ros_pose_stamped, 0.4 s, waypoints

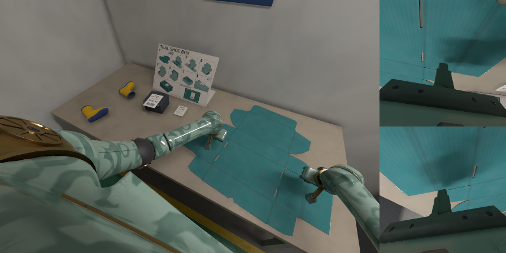R 582 -226 824, 42 -1 -91, 1 100 0, 0. L 556 199 822, 39 0 -92, 0 100 0, 0. Base. Head 35 50. Camera 103 45 1455, 53 37 -77, 57 -82 0
right_pose: {position: {x: 0.5817, y: -0.2262, z: 0.8243}, orientation: {x: 0.003, y: 0.977, z: -0.003, w: 0.213}}
right_gripper: {position: 0.0000}
left_pose: {position: {x: 0.5559, y: 0.1994, z: 0.8217}, orientation: {x: 0.000, y: 0.980, z: 0.001, w: 0.200}}
left_gripper: {position: 0.0000}
base: {forward: 0.0000, left: 0.0000, turn_left: 0.000}
head: {pan: 0.611, tilt: 0.871}

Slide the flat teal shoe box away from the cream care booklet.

right_pose: {position: {x: 0.5861, y: -0.2233, z: 0.8237}, orientation: {x: 0.003, y: 0.976, z: -0.003, w: 0.216}}
left_pose: {position: {x: 0.5829, y: 0.2162, z: 0.8198}, orientation: {x: -0.001, y: 0.977, z: -0.002, w: 0.211}}
base: {forward: 0.0000, left: -0.0001, turn_left: 0.000}
